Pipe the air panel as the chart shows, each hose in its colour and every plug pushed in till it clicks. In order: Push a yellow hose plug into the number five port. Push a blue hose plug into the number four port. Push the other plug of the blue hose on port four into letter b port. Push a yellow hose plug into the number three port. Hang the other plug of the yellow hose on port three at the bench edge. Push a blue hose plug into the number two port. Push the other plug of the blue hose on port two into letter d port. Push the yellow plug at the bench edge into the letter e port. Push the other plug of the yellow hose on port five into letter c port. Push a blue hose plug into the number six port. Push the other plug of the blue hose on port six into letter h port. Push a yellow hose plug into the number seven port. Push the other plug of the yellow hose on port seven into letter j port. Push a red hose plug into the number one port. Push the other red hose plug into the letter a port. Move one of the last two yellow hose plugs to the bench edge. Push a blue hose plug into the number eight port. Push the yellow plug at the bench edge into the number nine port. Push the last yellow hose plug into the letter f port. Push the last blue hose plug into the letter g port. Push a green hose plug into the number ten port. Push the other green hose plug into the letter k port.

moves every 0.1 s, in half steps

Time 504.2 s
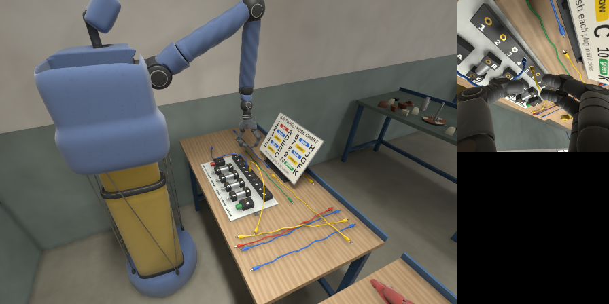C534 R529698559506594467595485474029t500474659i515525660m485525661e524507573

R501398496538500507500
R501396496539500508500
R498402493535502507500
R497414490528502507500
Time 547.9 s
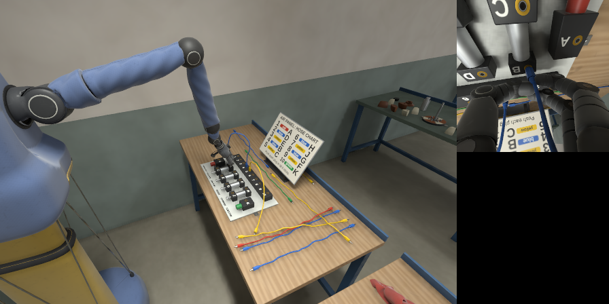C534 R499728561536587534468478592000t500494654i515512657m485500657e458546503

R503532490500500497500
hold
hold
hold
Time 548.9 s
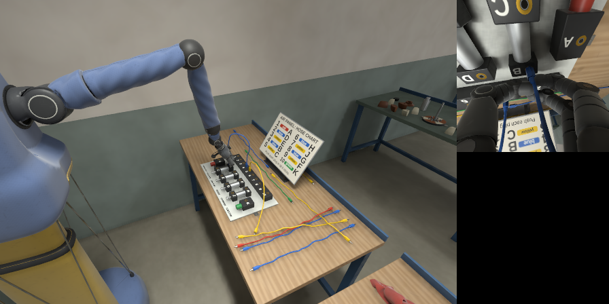C534 R500730561536587534468477592000t500494654i515512657m485500657e458548502

R500496497
R500494497
R500492497t500515490
R498494493t500515490i500485493m500486491
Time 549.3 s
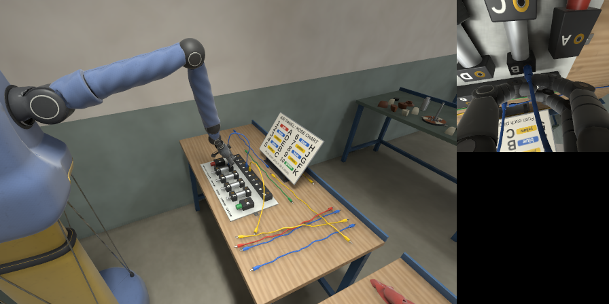C534 R500729562536587534468478592000t500495655i515506657m485500658e458546502

Ri500486493
R499504492t500515490
R499510492i500486492
R500512490
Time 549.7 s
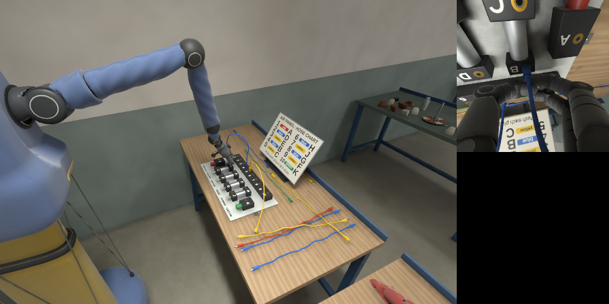C534 R500729563537586534468478592000t500497655i515504657m485501658e458547502

Rm500484490
hold
hold
hold
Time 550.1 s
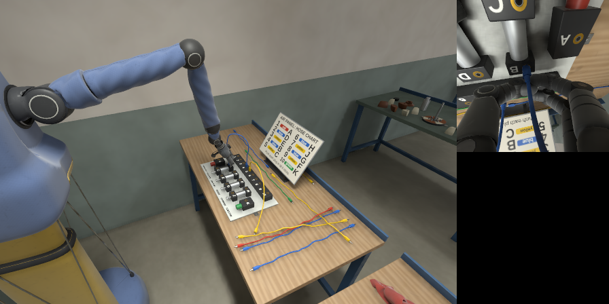C534 R500729563537587534468478592000t500497655i515504656m485501658e458547502

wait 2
Rm500485491
Rt500506494i500495497m500493494
Rt500489502i500509502m500510500
Rt500479504i500517504m500519501
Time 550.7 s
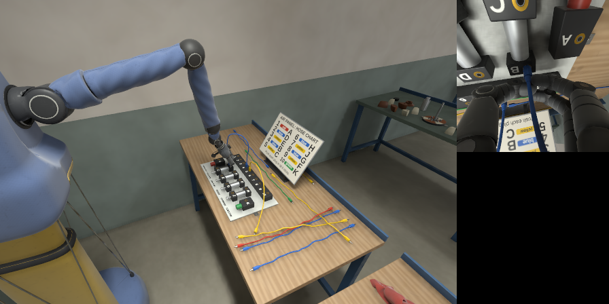C534 R500730562537587533468478592000t500493655i515508656m485506657e458547502

Rt500476505i500520505m500517502
Rt500480504i500518503m500515502
Rt500493500i500508501
Rt500500499i500501500
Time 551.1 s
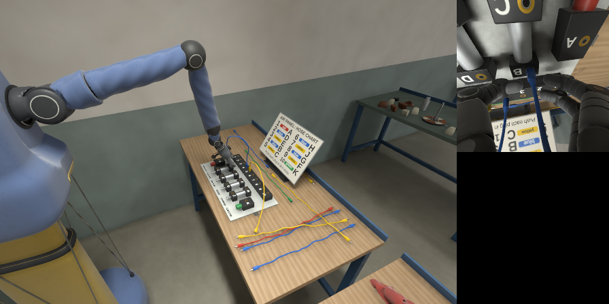C534 R500731561537587534467478592032t500471659i515527660m485524660e458548502

hold
Rt500502500m500501500
hold
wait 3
R497494498
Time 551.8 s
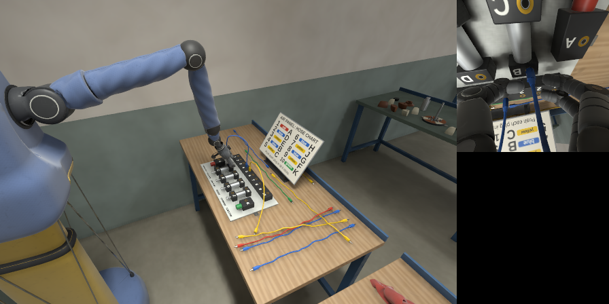C534 R500731561537587534467478592029t500473658i515525660m485525660e458548502

R488484498
R477470497
R468452495
R462434493
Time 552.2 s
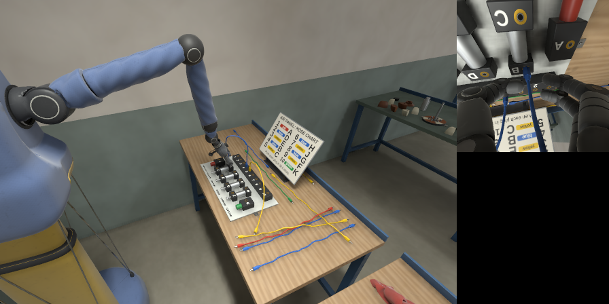C534 R495724561537586534467478592029t500473658i515525660m485525660e457542503

R463412491496500505500
R468396492493500509500
R478390495485500516500e459402500
R487392497479502524500e456410504
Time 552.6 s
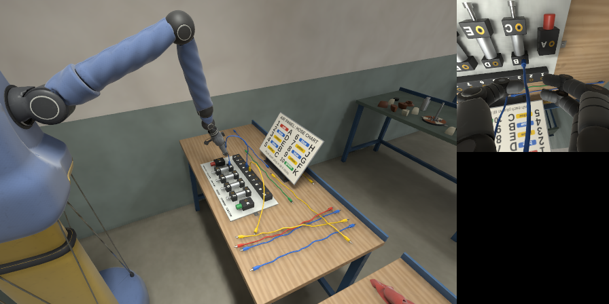C534 R489704560531591527469482593029t500473658i515525660m485525660e449522502

R496392502475502529500e458420502
R500392503472500532500e463434501
R502394501472500532500e466448504
R505394504474500530500e470462509
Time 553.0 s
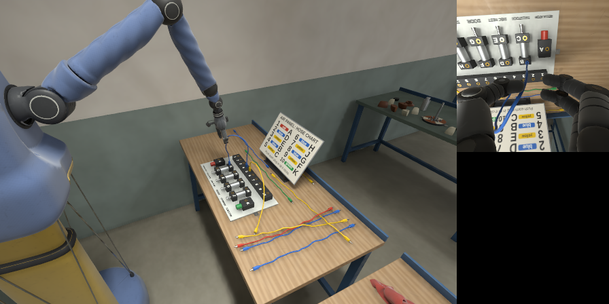C534 R488683560511599510471494596029t500473658i515525660m485525660e440505502

R503404502479500524500
R504418501484502518500
R503438500490502510500
R503456500
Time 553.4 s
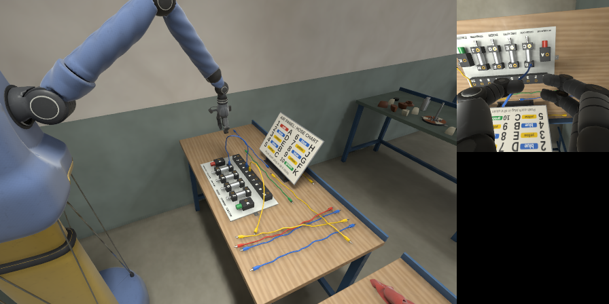C534 R489668560501600500472500596029t500473658i515525660m485525660e434497501

R500476500
hold
hold
hold
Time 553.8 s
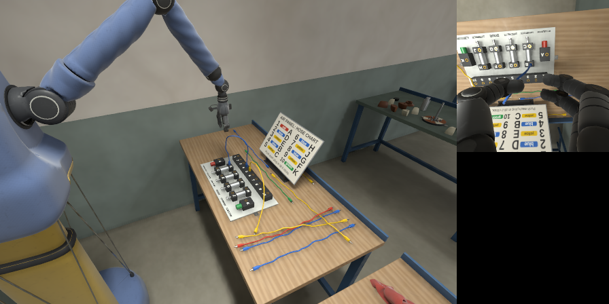C534 R489666560501600500472501596029t500473658i515525660m485525660e433496501

R498496496
B500499500
B501497501
B503494502
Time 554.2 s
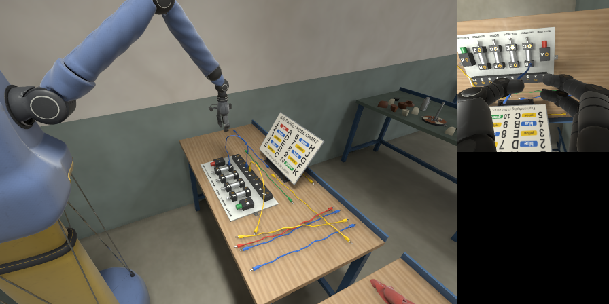C534 R489666561501600500472500596029t500473658i515525660m485525660e434496502

B505491503
B507487504
B508484505
B509481506
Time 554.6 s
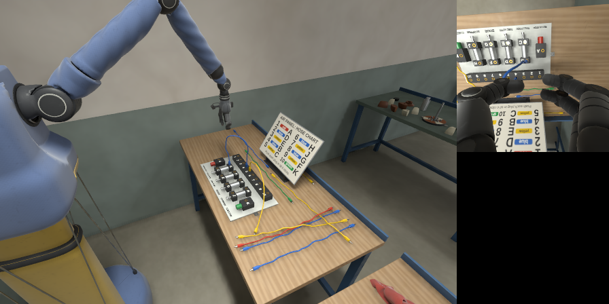C534 R492666568501600500471501596029t500473658i515525660m485525660e437496508

B511478507
B513476509
B514473509
B515470510
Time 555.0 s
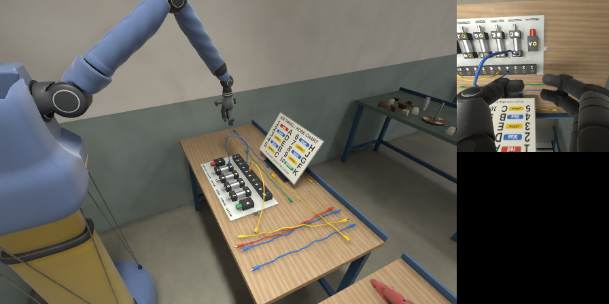C534 R497666581501600500469501595029t500473658i515525660m485525660e442496519

B517468511
B518467512
B519465512
B519463512
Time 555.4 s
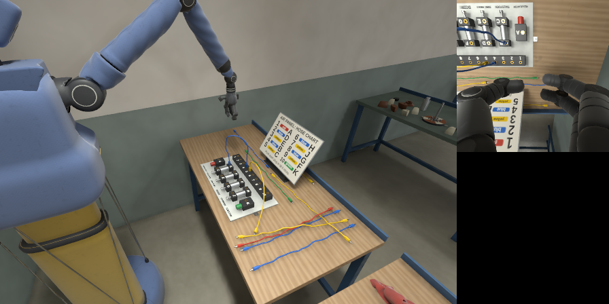C534 R502666601501600500465501594029t500473658i515525660m485525660e449496536

B520461513
B521460513
B521459514
B521459514
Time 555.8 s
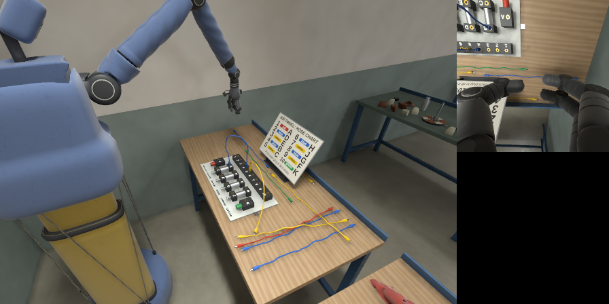C534 R507666622501600500462501592029t500473658i515525660m485525660e458496555

B522458514
B522458514
B522459514
B522459514
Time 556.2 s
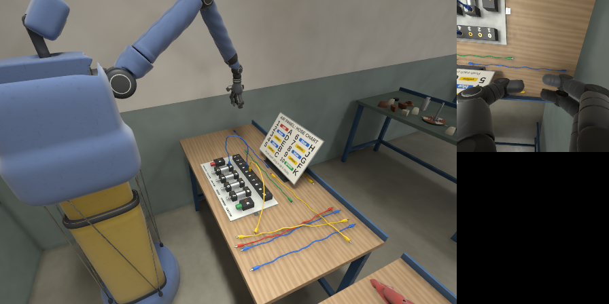C534 R512666643501600500458501591029t500473658i515525660m485525660e465496576

B521459514
B521460513
B520462513
B519463512
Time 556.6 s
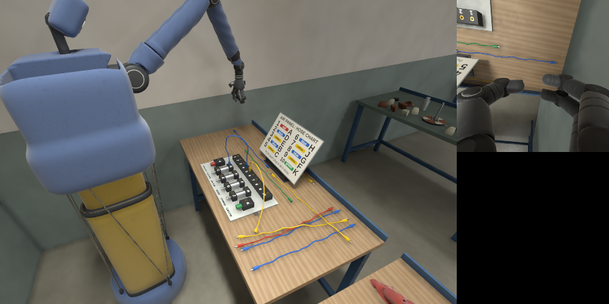C534 R516666665501600500455501589029t500473658i515525660m485525660e471496597

B518465512
B518466511
B517468511
B515471510
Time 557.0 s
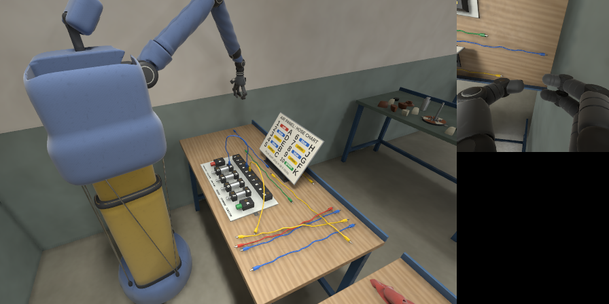C534 R518666686501600500452501588029t500473658i515525660m485525660e476496614

B514474509
B513476508
B511478507
B509481507
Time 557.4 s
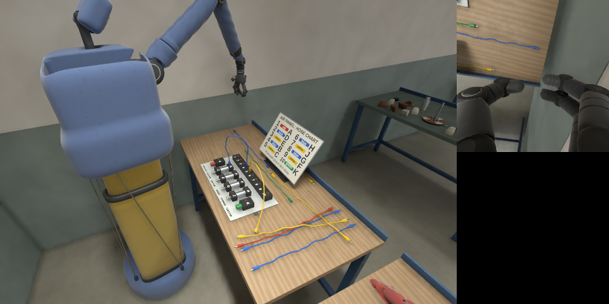C534 R520666698501600500450501587029t500473658i515525660m485525660e479495627

B508484506
B507487504
B505491503
B503494502
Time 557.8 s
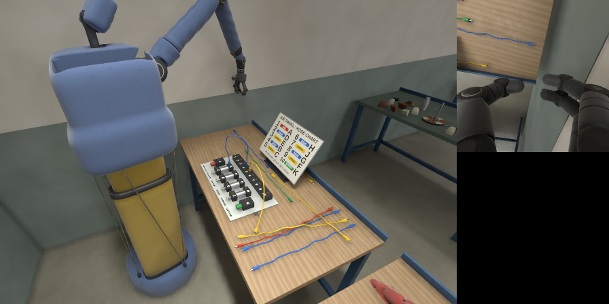C534 R520666706501600500449501586029t500473658i515525660m485525660e481495634

hold
hold
hold
hold
